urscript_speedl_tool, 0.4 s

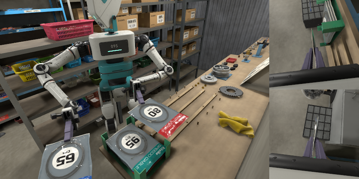R -321 485 429, 31 -1 -95, 0 100 -1, 10. L 12 476 658, 18 0 -98, 0 100 0, 10. Base. Camera 610, -3 50 87, 100 7 0

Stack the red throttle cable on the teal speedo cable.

speedl(in_tool([0.000, 0.000, 0.000, 0.00, 0.00, 0.00]), a=5) # right
rq_move(254) # right
speedl(in_tool([0.202, 0.000, 0.136, 0.00, 0.00, 0.00]), a=5) # left
rq_move(254) # left
set_base([0.000, 0.000, 0.000])
